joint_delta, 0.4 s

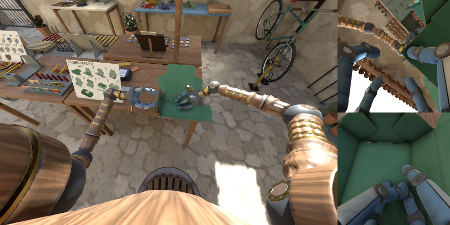R joints 46 73 -106 91 120 -45 66, 673 -19 841, -5 77 -64, 73 -41 -55, 0, tips 0 24 160, 32 5 190, -2 28 187, -26 3 188. L joints 77 33 -78 101 121 -83 -75, 578 155 987, -2 -100 -2, 0 2 -100, 79, tips 0 50 179, 49 0 179, 0 -49 179, -49 0 179. Torso joints 309. Base. Camera 103 8 1542, 56 6 -83, 10 -99 0

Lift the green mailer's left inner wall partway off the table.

R497502493504490508506501t500501499i500500500m495500500r443528498 L520566502488461464505501t500500500i500500500m500500500r500500500 T498 B500500500
